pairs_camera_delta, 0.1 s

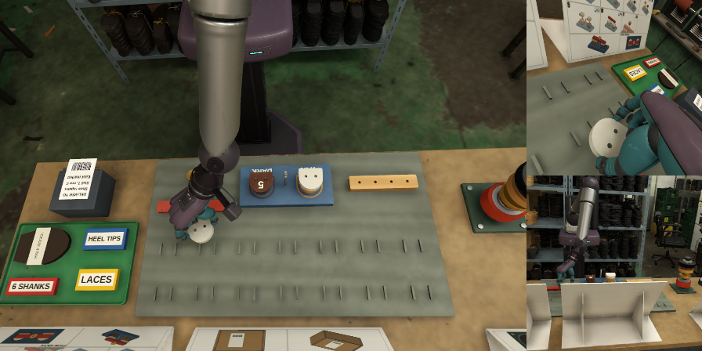R -151 127 725, 12 51 86, -88 46 -15, 35, tips 15 11 124, 16 78 125, 6 45 63, -10 42 56, -22 42 51. Base. Camera 1634, -7 -39 -92

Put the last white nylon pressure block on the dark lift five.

position x=+39 y=-53 z=+2 rotation rx=+0.5 ry=+2.5 rz=+6.0 grip=-15 thumb thumb_x=+2 thumb_y=+28 thumb_z=-5 index index_x=+2 index_y=-26 index_z=-6 middle middle_x=+0 middle_y=+0 middle_z=+0 ring ring_x=+0 ring_y=+0 ring_z=+0 little little_x=+0 little_y=+0 little_z=+0
